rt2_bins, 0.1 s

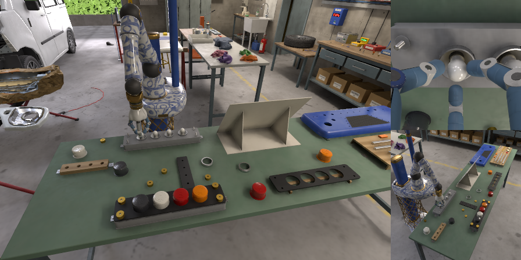R 406 -91 76, 0 -1 -100, 49 87 -1, 29, tips 0 -23 146, 19 11 146, -19 11 146. Base. Camera 1321 2 700, -81 17 -57, 20 98 1

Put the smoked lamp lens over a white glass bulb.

0 137 123 136 128 128 128 166 128 123 128 132 130 128 124 130 128 128 128 128
